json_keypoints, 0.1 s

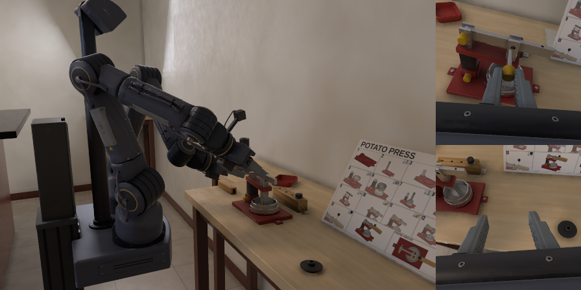R 340 -359 230, 75 16 -64, 21 -98 -1, 54. L 404 -137 158, 90 5 -43, 10 -99 9, 15. Base. Camera -130 -1226 500, 38 90 -20, 92 -39 -2
{"right": {"points": [250.5, -378.4, 307.1, 332.5, -322.6, 230.2, 347.9, -394.7, 229.7]}, "left": {"points": [295.4, -143.4, 209.6, 405.5, -154.9, 160.0, 402.1, -119.8, 156.8]}, "base": [0.0, 0.0, 0.000]}

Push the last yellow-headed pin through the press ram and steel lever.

{"right": {"points": [250.6, -378.2, 307.1, 332.6, -322.5, 230.2, 348.1, -394.6, 229.7]}, "left": {"points": [306.8, -139.1, 186.3, 417.7, -148.7, 140.4, 417.5, -128.3, 140.2]}}
